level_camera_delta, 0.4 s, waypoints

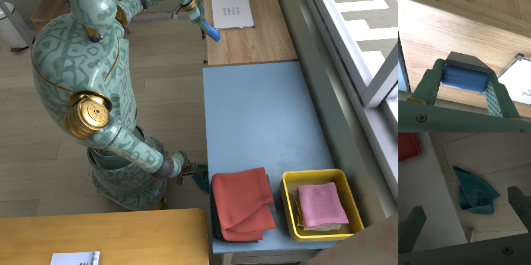R -120 1325 589, 21 98 -3, -98 21 1, 105. L -19 781 1102, 47 88 4, -10 1 99, 49. Base. Camera 1695, -5 83 55, 100 6 0

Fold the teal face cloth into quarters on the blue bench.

R500500500 L445511498497503533490 B500500500
